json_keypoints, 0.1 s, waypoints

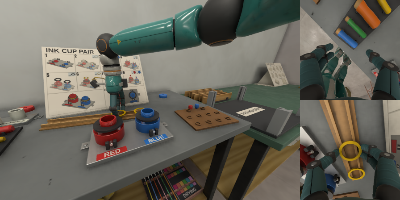R 578 -65 24, 3 -2 -100, 94 -33 4, 50, tips 0 -34 145, 12 33 147, -12 33 147. L 396 243 115, -2 2 -100, 75 -66 -3, 81, tips 0 49 146, 12 -49 147, -12 -48 147. Base. Head -23 20. Camera 193 -37 208, 86 -37 -34, -40 -92 0
{"right": {"points": [574.0, -61.8, 143.9, 544.7, -53.2, 22.8, 610.4, -76.0, 25.3], "thumb": [0.0, -33.6, 145.5], "index": [11.5, 33.3, 146.8], "middle": [-11.5, 32.7, 146.7]}, "left": {"points": [398.2, 240.3, 234.8, 434.1, 209.6, 113.6, 358.2, 275.6, 116.2], "thumb": [0.0, 49.4, 145.7], "index": [11.5, -48.6, 146.7], "middle": [-11.5, -48.1, 146.7]}, "base": [0.0, 0.0, 0.000], "head": [-0.408, 0.350]}

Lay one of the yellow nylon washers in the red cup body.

{"right": {"points": [574.1, -61.8, 159.9, 551.7, -55.6, 39.1, 603.4, -73.6, 41.0], "thumb": [0.0, -25.5, 144.0], "index": [11.5, 26.4, 145.8], "middle": [-11.5, 27.5, 145.9]}, "left": {"points": [398.5, 240.3, 234.9, 434.2, 209.9, 113.5, 358.1, 275.3, 116.3], "thumb": [0.0, 50.5, 145.7], "index": [11.5, -48.9, 146.7], "middle": [-11.5, -48.5, 146.7]}, "base": [0.1, 0.0, 0.000], "head": [-0.406, 0.350]}
